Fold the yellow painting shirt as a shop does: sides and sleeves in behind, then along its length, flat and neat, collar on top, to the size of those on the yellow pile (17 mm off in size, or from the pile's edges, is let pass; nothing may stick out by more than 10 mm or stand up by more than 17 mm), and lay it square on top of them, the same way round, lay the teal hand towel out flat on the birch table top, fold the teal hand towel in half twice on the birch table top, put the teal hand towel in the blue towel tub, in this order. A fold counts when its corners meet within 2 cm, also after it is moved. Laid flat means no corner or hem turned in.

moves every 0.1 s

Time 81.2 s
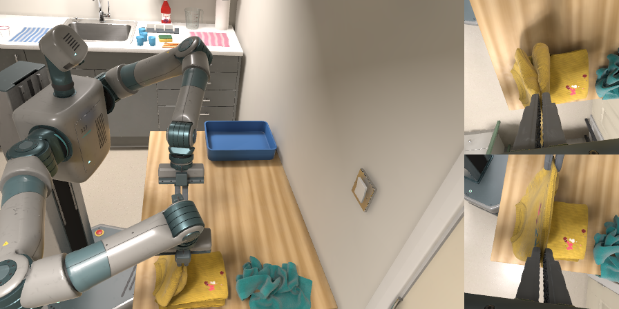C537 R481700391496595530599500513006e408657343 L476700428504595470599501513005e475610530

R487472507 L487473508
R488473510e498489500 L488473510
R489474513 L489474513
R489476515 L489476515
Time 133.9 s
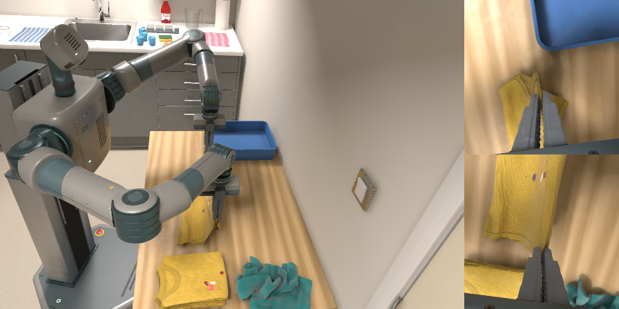C537 R503724454501600500599499513003e456647383 L490724549500600500599500513006e466634628

R480469496 L480469496
R485470497 L485470497e493484501
R491471498 L491471498e494484499
R496471499 L496471499e494485499
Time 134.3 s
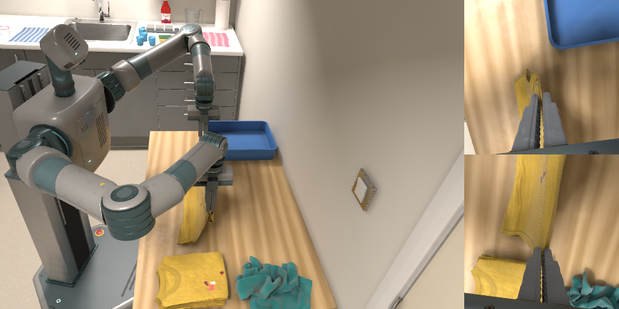C537 R497713453501600500599499513003e453641380 L485713548500600500599500513006e463629629

R499472500 L499472500e495487499
R500472500 L500472500
R501472500 L501473500
R503473500 L502473500
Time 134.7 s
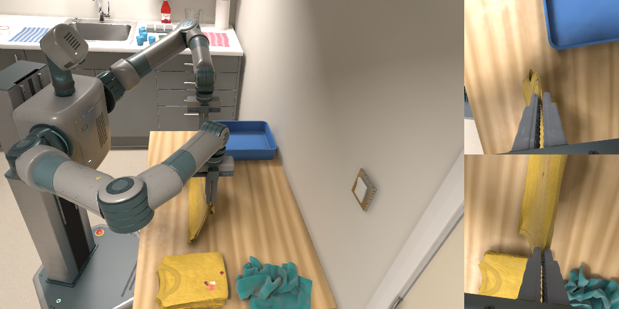C537 R498704453500600500599500513003e452636381 L485704548500600500599500513006e461624629

R504474501 L504473500
R506474501 L506474501
R509475501 L509475502
R510477501 L510477502
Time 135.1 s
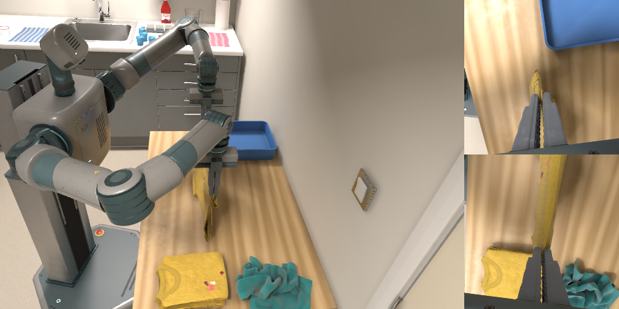C537 R500695453500600500599500513003e452632383 L487695549500600500599500513006e459621629

R508483501 L508483501
hold
hold
hold
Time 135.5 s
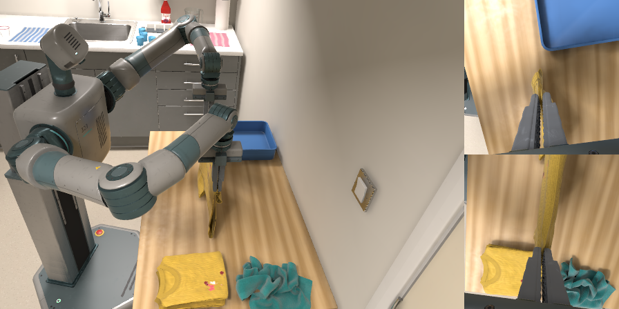C537 R502691454500600500599500513003e453631385 L489691549500600500599500513006e459620628

hold
hold
hold
hold
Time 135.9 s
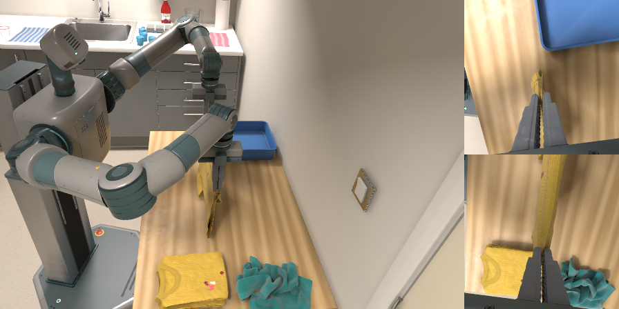C537 R502691454500600500599500513003e453631385 L489691549500600500599500513006e459620628

hold
hold
hold
hold
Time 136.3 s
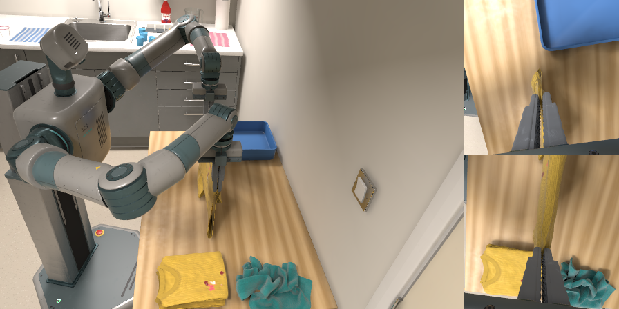C537 R502691454500600500599500513003e453631385 L489691549500600500599500513006e459620628

hold
hold
hold
hold
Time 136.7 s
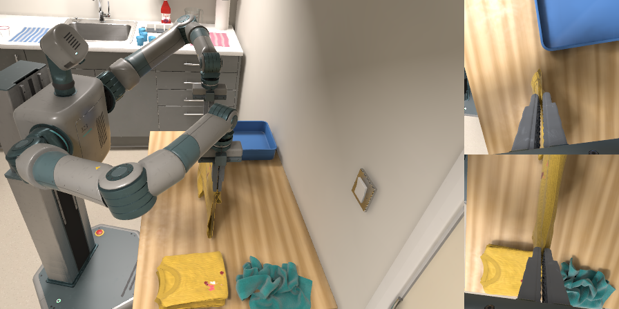C537 R502691454500600500599500513003e453631385 L489691549500600500599500513006e459620628

hold
hold
hold
hold
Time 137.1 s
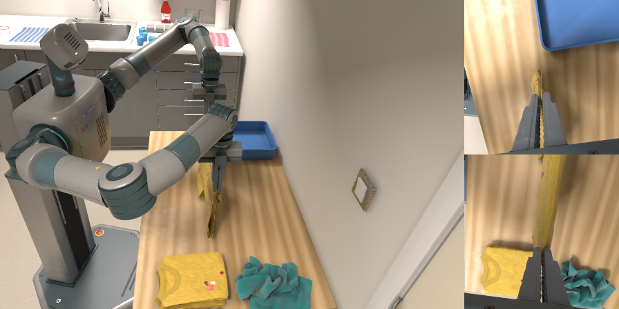C537 R502691454500600500599500513003e453631385 L489691549500600500599500513006e459620628

hold
R507487500e502492508 L507486501e499493496
R515474502 L515474502
R520466503 L521466503
R522466503 L522466503
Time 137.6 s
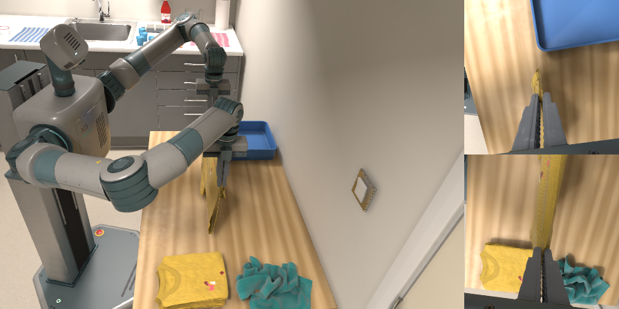C537 R507684454500600500599500513003e454627388 L494684550500600500599500513006e458617627

R522469503 L522469503
R523472503 L522473503
R522476503 L522477503
R522479503 L522479504
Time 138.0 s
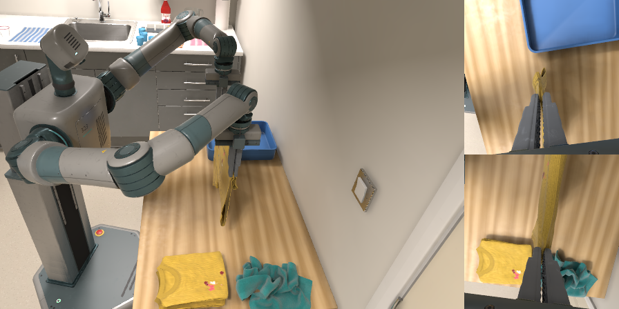C537 R515675455500600500599500513003e456623396 L502675551499600500599501513006e459615624

R522482503 L522481503e506493488
R522484503 L522483503e506493488
R521485503 L522485503
R521487503 L522487503
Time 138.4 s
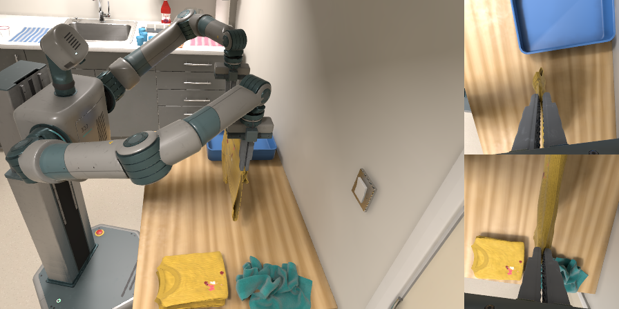C537 R523669456500600500599500513003e459621403 L510669552499600500599501513006e461613620

R521489503 L521489503
R520492502 L520492503
R514495502 L514495502
hold
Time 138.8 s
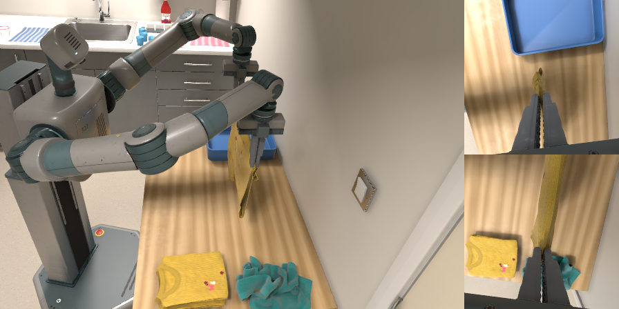C537 R530666458500600500599500513003e462621411 L517666553499600500599501513006e463612617

hold
hold
hold
hold
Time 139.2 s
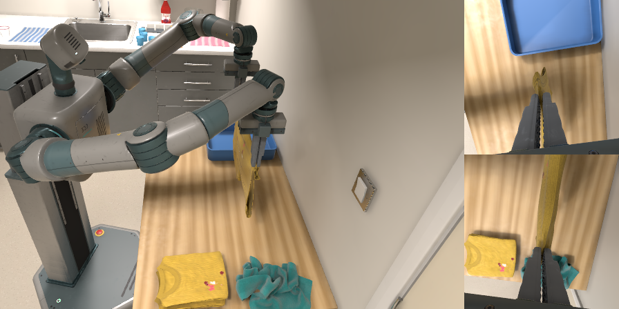C537 R531666458500600500599500513003e462620411 L518666553500600500599500513006e463612617

L499499499
hold
hold
hold
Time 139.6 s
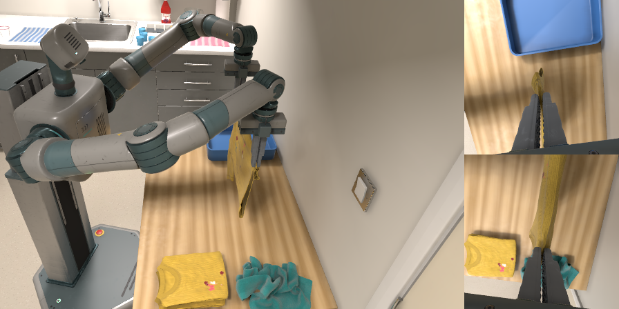C537 R531666458500600500599500513003e462620411 L518666553500600500599500513006e463612617

hold
hold
hold
hold
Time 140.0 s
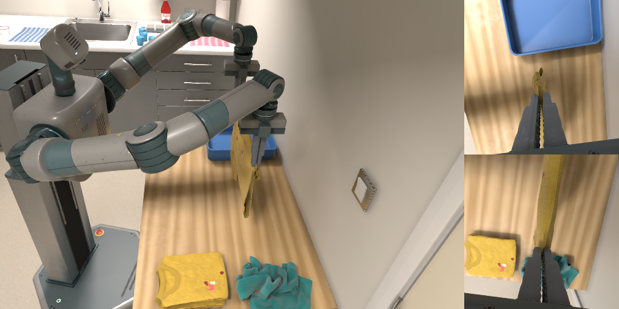C537 R531666458500600500599500513003e462620411 L518666553500600500599500513006e463612617

hold
hold
hold
hold
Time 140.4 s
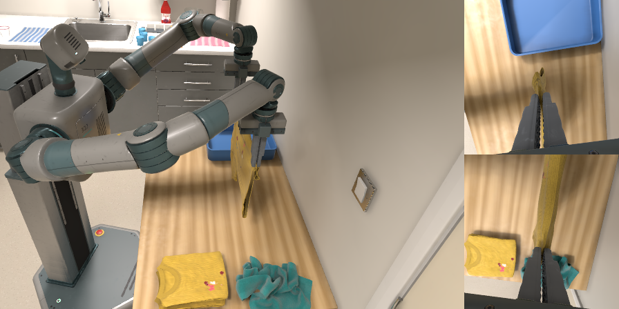C537 R531666458500600500599500513003e462620411 L518666553500600500599500513006e463612617

hold
hold
hold
hold
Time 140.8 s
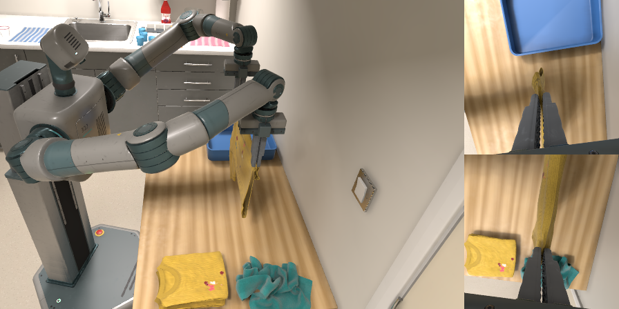C537 R531666458500600500599500513003e462620411 L518666553500600500599500513006e463612617

hold
hold
hold
hold
R498500499 L498499499
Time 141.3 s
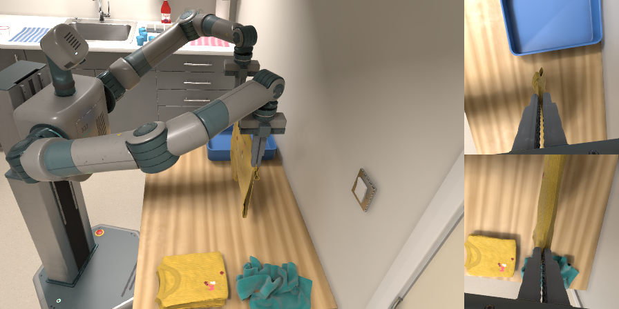C537 R531666458500600500599500513003e462620411 L518666553500600500599500513006e463612617

R497503499 L497503499
R495508498 L495507499
R493512498 L493511498
R490514497 L490514498
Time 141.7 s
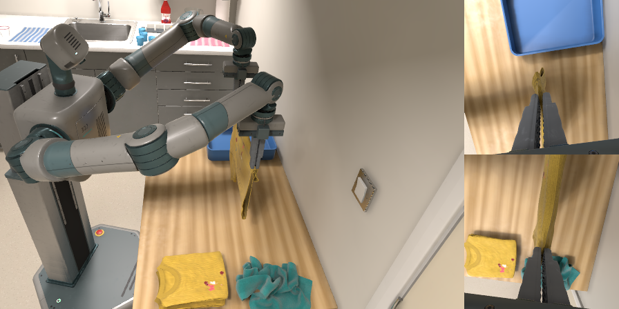C537 R530669457500600500599500513003e462622410 L517668553500600500599500513006e463613618

R487516497 L486516497
R483519497 L483519496
R478522496 L478522496e497506508
R473524495 L474524495
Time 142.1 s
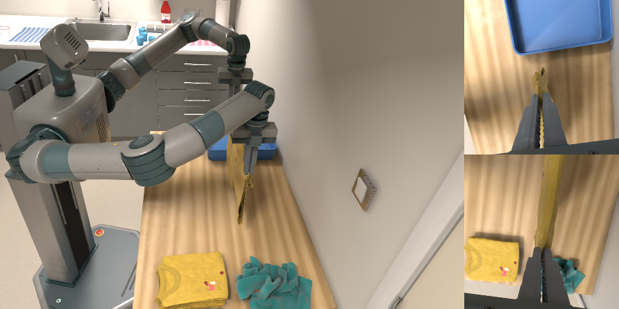C537 R525675457501600499599499513003e460624403 L512675552500600500599500513006e462616621

R469526494e492510473 L470525495
R468526494 L468525494
R468525495 L468525495
R469524495 L469524495
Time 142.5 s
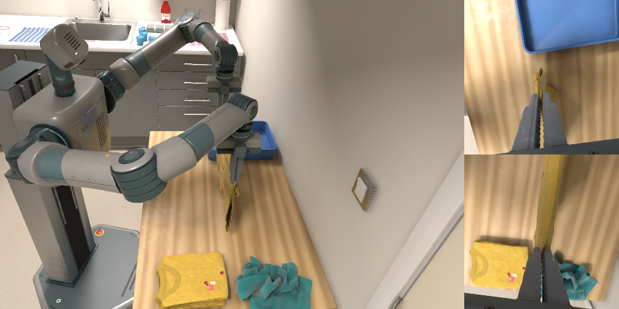C537 R515684455501600499599499513003e457627393 L502684551500600501599500513006e460618625

R472521495 L472522495
R474519495 L474519496
R476518496 L476517496
R477517496 L476516496e499503503
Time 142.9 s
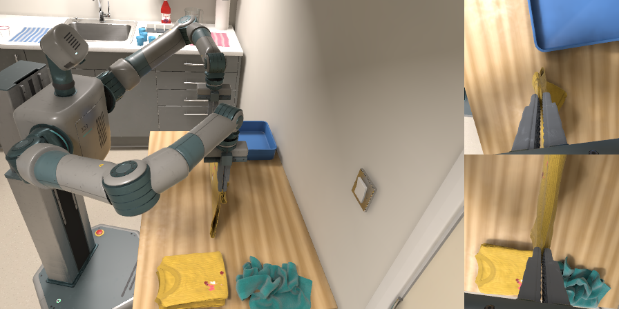C537 R506692454501600500599499513003e454631386 L493692550500600500599500513006e460621628

R477516496 L477516496
R478515496 L478515496
R478515496 L479514496
R479514496 L479514496
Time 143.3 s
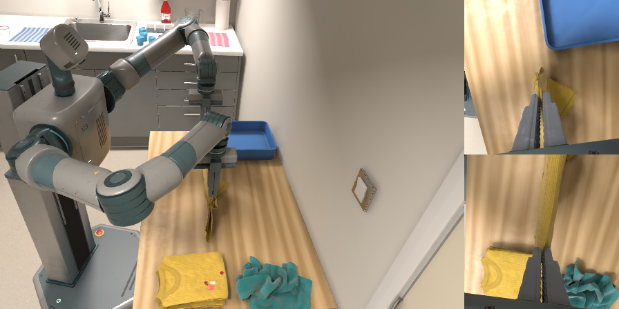C537 R498698453501600500599499513003e452633382 L485698548500600500599500513006e459622629

R479514497 L479515497
R480514497e495505491 L479515497
R480515496e495505491 L480514497
R480514496 L480514497
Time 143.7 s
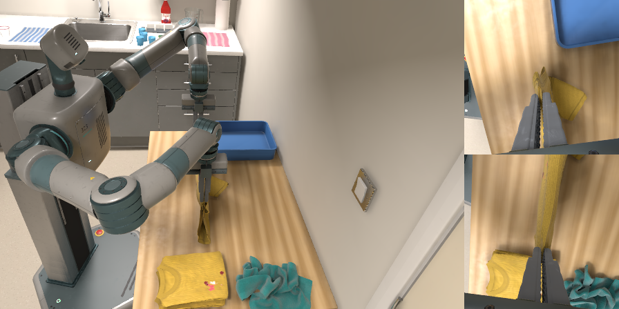C537 R491703452500600500599500513003e449635378 L478703548500600500599500513006e460623629

R481514497 L481513497
R481514497 L481514497
R482514497 L482513497e503502497
R483512497 L483512497e503501497
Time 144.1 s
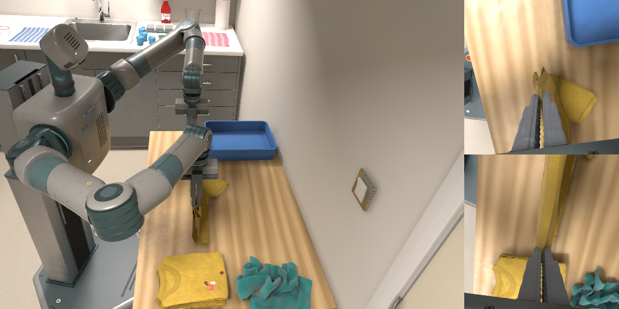C537 R485708451500600500599500513003e448637375 L472708547500600500599500513006e461625629

R488508498 L488508498
hold
hold
hold
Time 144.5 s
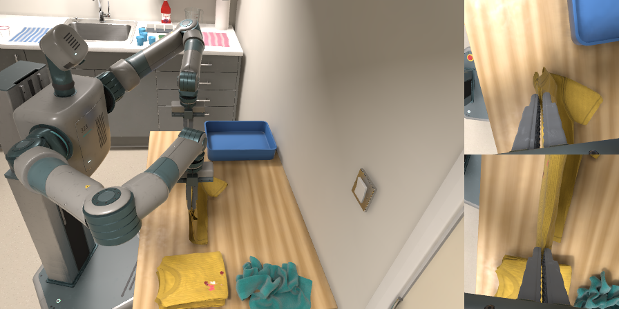C537 R482711451500600500599500513003e447639374 L469710546500600500599500513006e461625629

hold
hold
hold
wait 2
R499505499 L501505500
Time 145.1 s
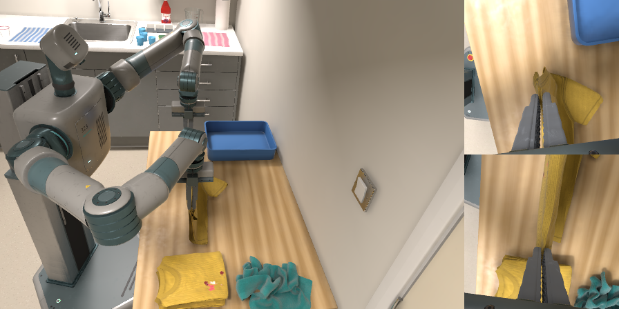C537 R482711451500600500599500513003e447639374 L469710546500600500599500513006e461625629

R500510499 L503510500
R501514500 L507514501
R503515500 L510514501
R506514501 L514514502
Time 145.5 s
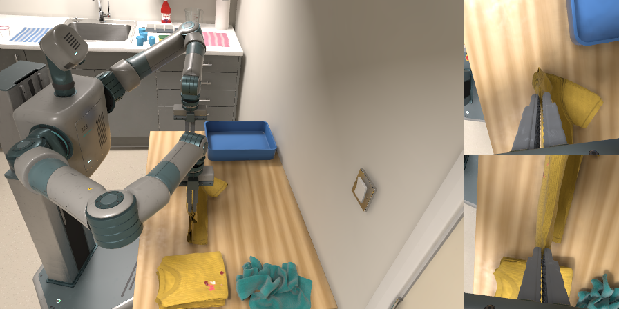C537 R483715451500600500599500513003e448641374 L472715547500600500599500513006e462627628

R510513502 L518513503
R517512503 L523512504
R523511503 L526512504e506509498
R525512504 L528512505e506507497
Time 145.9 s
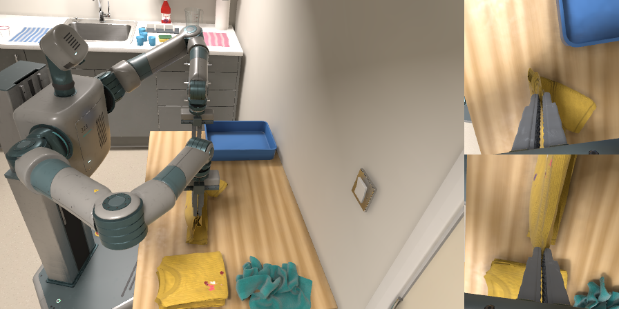C537 R488719452500600500599500513003e451645376 L479719548499600500599501513006e464631628

R525512504 L527512504
R523513503 L526512504
R522513503 L524513504
R520514503e509508511 L522514504
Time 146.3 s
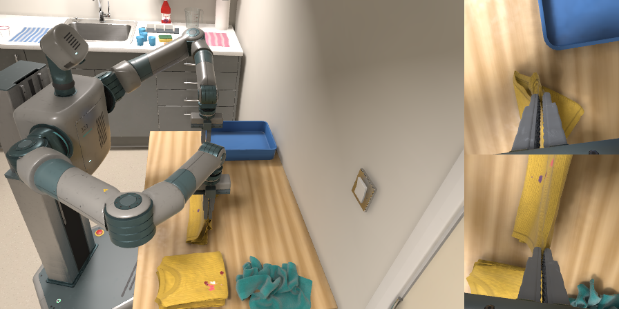C537 R497724453500600500599500513003e454648380 L489724549499600500599501513006e466634627

R519515503 L521514503
R518515503 L520515503
R518516502 L519516503
R518516502 L518516503
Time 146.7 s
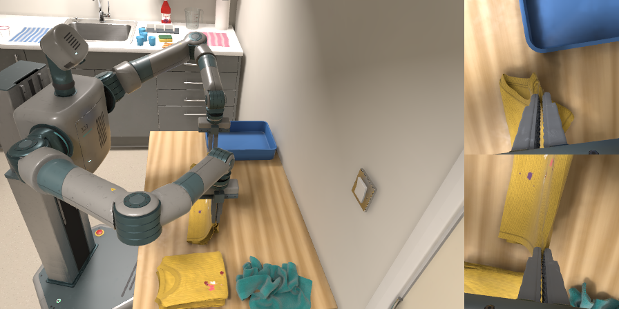C537 R504730454500600500599500513003e457651384 L496730550499600500599501513006e468638626

R516516502 L517516502
R510511502 L511510501
L505505501
R501500499
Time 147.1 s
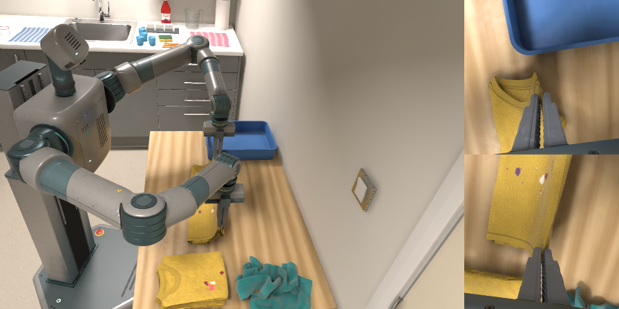C537 R509734455500600500599500513003e459654386 L501734551500600500599500513006e470640625

hold
hold
hold
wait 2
R499499500 L502498500
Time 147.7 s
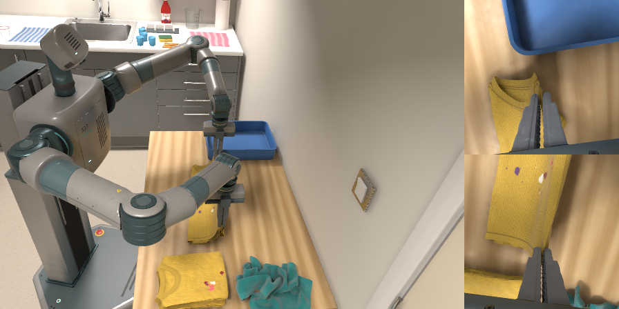C537 R509734454500600500599500513003e459654386 L501734551500600500599500513006e470640625

R500499500 L505498500
R501499501 L508498500e503498496
R501499501 L509498500e503498496
R501498501 L509498500e503498496
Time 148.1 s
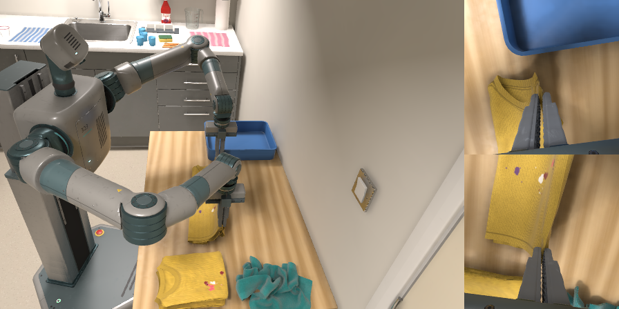C537 R509734455500600500599500513003e460654387 L504734551500600500599500513006e470640624

R501498500 L508498501
L505498501
hold
hold
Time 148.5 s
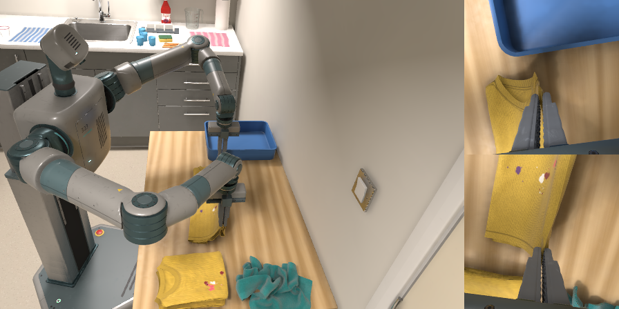C537 R510734455500600500599500513003e460654387 L506734551500600500599500513006e471640624

hold
hold
R497505498500502500500 L496504498500502500500
R494510496500504500500 L493510496500504500500
R493514495500505500500 L493514495500505500500
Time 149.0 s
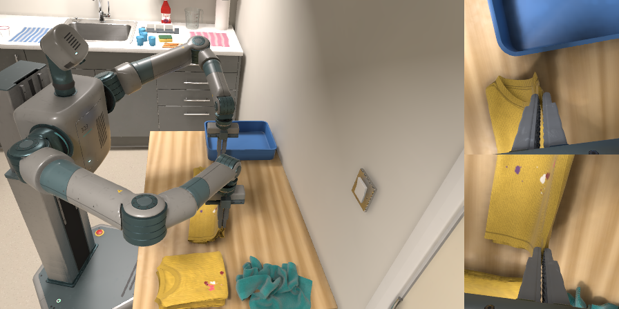C537 R509736454500600500599500510003e460654386 L505736551500600500599500510006e471640624

R495513495500505500500 L495515495500505500500
R498513497 L498514496500504500500
R502513498 L501513497
R506512498 L505512498
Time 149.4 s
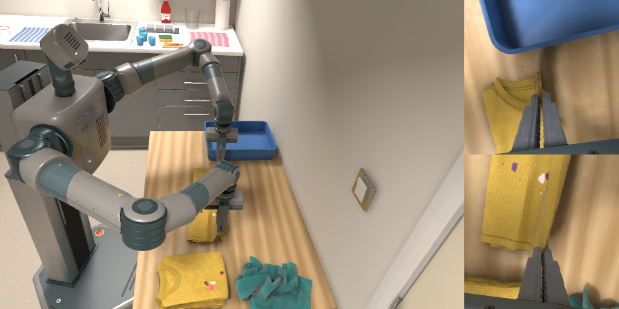C537 R509741453500600500600500507003e459657386 L505741549500600500600500506006e473643622

R509512499 L508512499
R512513499 L512512500
R514514500 L515513500
R517513500500501499500 L518513501
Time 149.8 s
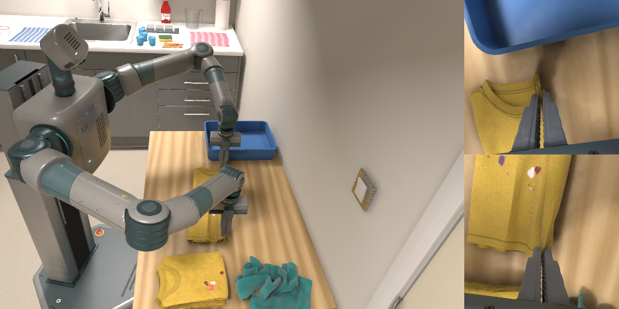C537 R513746453500600500600500507003e461661388 L509746549499600500600501506006e475646620

R518512501 L519512501500500499500
R517511501 L517511501e508507490
R515509501 L515509500e507505491
R514506500 L513506500e506504492
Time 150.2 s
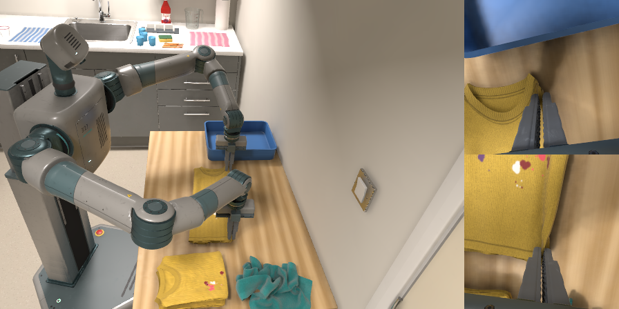C537 R519750453500600500600500506003e463664391 L516750549500600500600500506006e477648618

R512504499 L511504500e505504493
R507502500 L507502500
hold
hold
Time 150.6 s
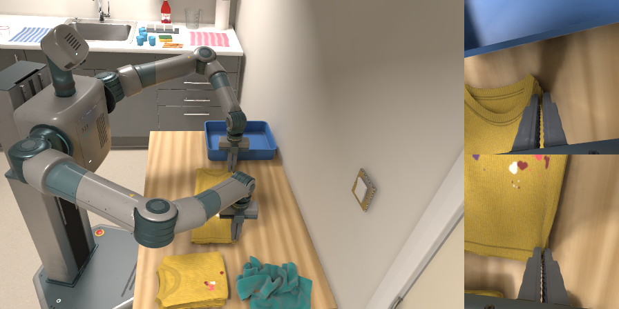C537 R522751453500600500600500506003e464665393 L518751549500600500600500506006e478649616

R499499499
hold
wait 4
R500499500500500500510 L500499500500500500510
R501499500500500500516 L501499500500500500514
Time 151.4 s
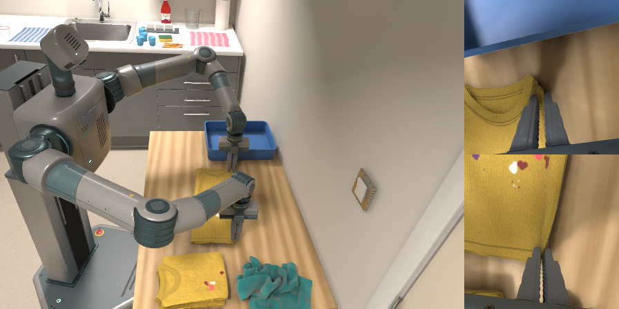C537 R522751453500600500600500506013e464665393 L518751549500600500600500506016e478649616

R502499500 L502498500
R503498500500500500516 L503498500500500500516
R503498500 L503498500
R503498501500500500517 L503498500500500500516
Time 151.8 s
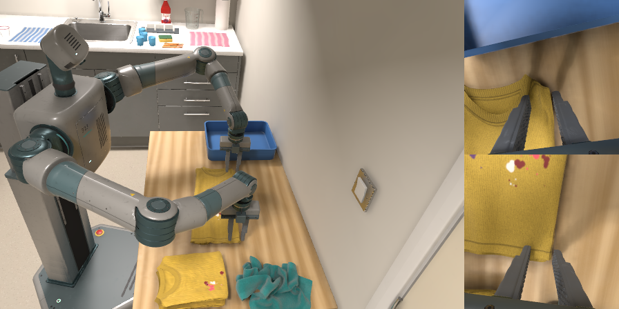C537 R523751453500600500600500506035e464665394 L520751550500600500600500506036e478649616

R503497501 L503497500
R503496501 L503496500
R502495500 L502494500
R500492500 L500492500
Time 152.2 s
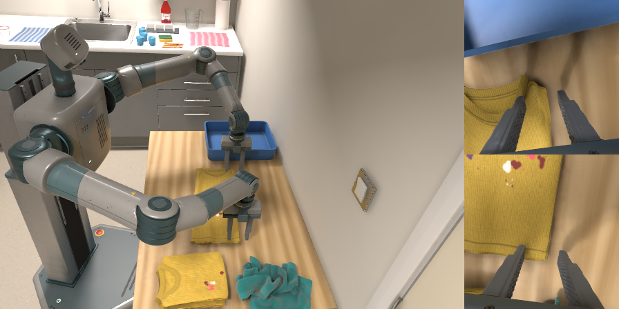C537 R525750454500600499600500506052e465665395 L521750550500600500600500506052e478649616

R499487500e501492502 L499487499e501499498
R498480501500500500504e501488501 L499480498500500500504e499491499
R498470502e499483500 L499470496
R497465503e500481502 L499465494
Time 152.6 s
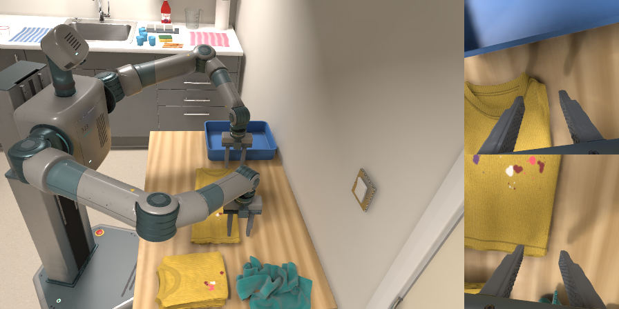C537 R525744454500600500600500506056e465660395 L521744549500600500600500506056e477646616

R498472502 L499473495
L499485497
hold
R499499500
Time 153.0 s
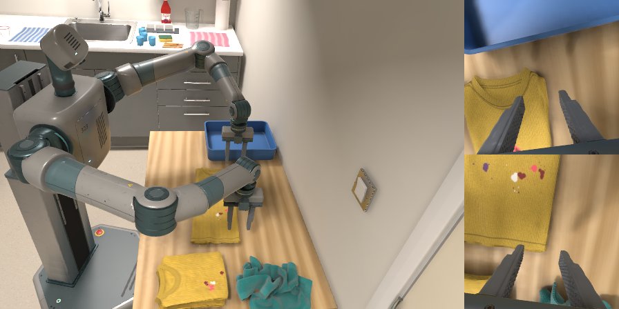C537 R525737455500600499600500506056e465656395 L521737548500600500600500506056e477642616

L499499499
hold
hold
R487498502502506498500 L499498496499507501500
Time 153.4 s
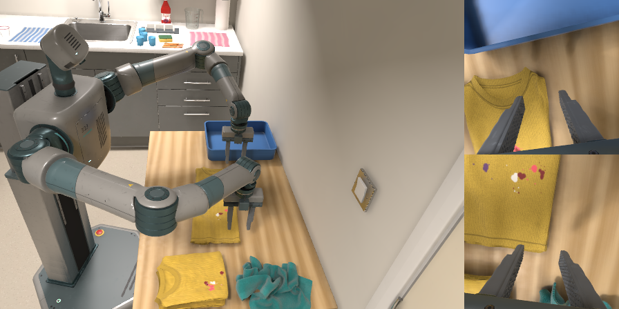C537 R524737455500600500600500506056e465656395 L521737548500600500600500506056e477642616

R476498505502513497500 L499498493498513502500
R468497507503517496500 L499497490498518503500
R467497508503519496500 L498497489498519504500
R467498509503519497500 L498497488497519504500
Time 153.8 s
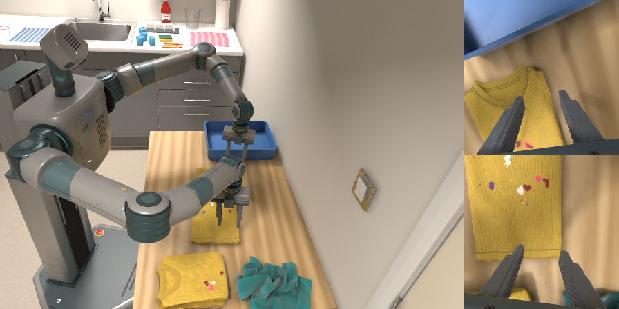C537 R514737458505600502599495486056e461655389 L521737545495600498599504485056e478644614

R469498510503519497500 L499498487497519504503
R470498511503520497500 L499498486497519504500
R471498512503520496500 L499498485497520504500
R473498513504519496500 L498499485497519504500
